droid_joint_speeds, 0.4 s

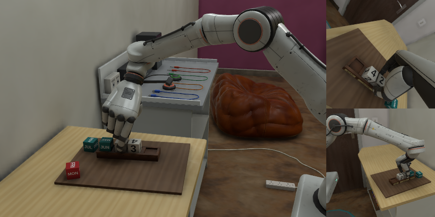R joints 12 44 68 -112 -96 72, 717 6 57, 24 8 -97, -33 95 0, 23, tips 21 36 177, 21 95 178, 9 64 89, -15 61 79, -31 59 72. Torso joints 440. Camera 165 786 562, 42 -82 -38, -89 -45 -2

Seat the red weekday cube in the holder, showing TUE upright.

[-0.02, -0.10, -0.04, 0.04, -0.07, 0.23, 0.72, 0.000, -0.020, 0.000, 0.000, 0.022, 0.000, -0.001, -0.005, 0.034, 0.002, -0.010, 0.018, 0.001, -0.005, 0.018, 0.000]
